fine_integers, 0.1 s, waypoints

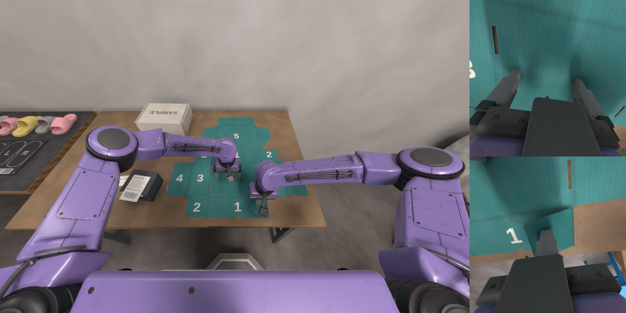R 369 -95 47, 0 7 -100, 1 -100 -7, 0. L 504 32 15, 0 0 -100, 0 -100 0, 93. Base. Head 0 53. Camera 122 1 673, 61 0 -79, 0 -100 0
36863,-9453,4711,-30752,-179,11,0,50379,3249,1483,31412,21,71,9290,0,0,0,-11,9208

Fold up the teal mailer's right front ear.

39858,-14456,11711,-30141,-176,6,0,50230,3298,288,31422,120,-80,9400,-1,0,-2,2,9160
